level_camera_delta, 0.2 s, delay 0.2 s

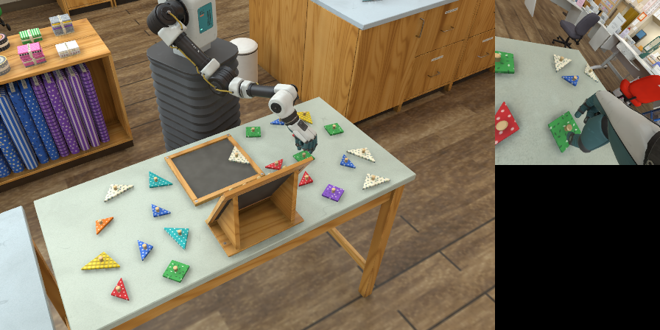R 200 1131 1317, 0 100 0, 88 0 -47, 18, tips 15 24 125, 15 70 126, 7 44 74, -10 40 66, -21 39 60. Base. Camera 1182, -2 68 74, 100 2 0

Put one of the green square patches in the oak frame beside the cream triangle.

R499524500499500500487t500508500i501489500m500500500r500500500l500500500
